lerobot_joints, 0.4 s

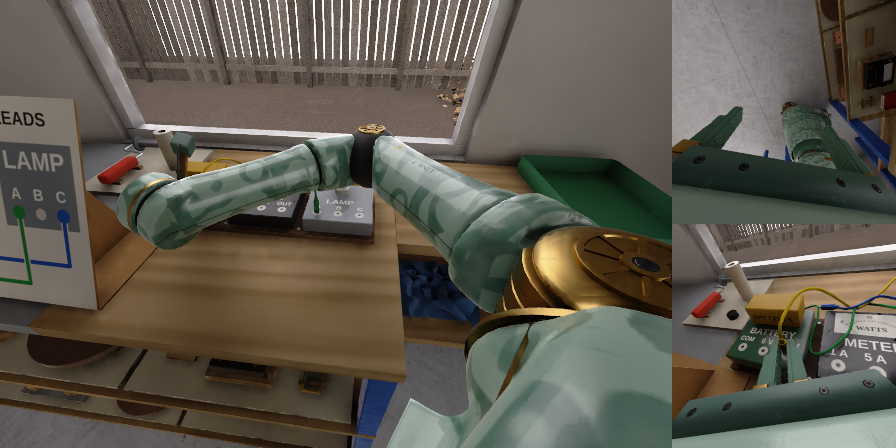R joints 104 35 -88 106 70 -130 -35, 688 -239 75, 73 -50 -46, -57 -82 -1, 10. L joints 169 53 -132 105 164 -115 79, 489 310 184, -6 0 -100, 0 -100 0, 110. Torso joints 129. Base. Head -52 41. Camera 223 -66 365, 47 -59 -65, -79 -62 0
{"right_j1.pos": 104.4, "right_j2.pos": 35.1, "right_j3.pos": -88.5, "right_j4.pos": 106.1, "right_j5.pos": 70.1, "right_j6.pos": -129.8, "right_j7.pos": -35.1, "right_grip.pos": 9, "left_j1.pos": 169.1, "left_j2.pos": 52.8, "left_j3.pos": -131.6, "left_j4.pos": 105.3, "left_j5.pos": 163.7, "left_j6.pos": -115.3, "left_j7.pos": 78.7, "left_grip.pos": 100, "t1.pos": 128.6, "forward.pos": 0.0, "left.pos": 0.0, "turn_left.pos": 0.0, "pan.pos": -51.8, "tilt.pos": 40.9}

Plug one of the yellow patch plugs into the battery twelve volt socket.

{"right_j1.pos": 103.4, "right_j2.pos": 35.2, "right_j3.pos": -89.1, "right_j4.pos": 105.8, "right_j5.pos": 68.6, "right_j6.pos": -128.5, "right_j7.pos": -35.1, "right_grip.pos": 0, "left_j1.pos": 169.0, "left_j2.pos": 52.7, "left_j3.pos": -131.5, "left_j4.pos": 105.0, "left_j5.pos": 163.8, "left_j6.pos": -115.3, "left_j7.pos": 78.7, "left_grip.pos": 100, "t1.pos": 128.3, "forward.pos": 0.0, "left.pos": 0.0, "turn_left.pos": 0.0, "pan.pos": -51.7, "tilt.pos": 40.9}
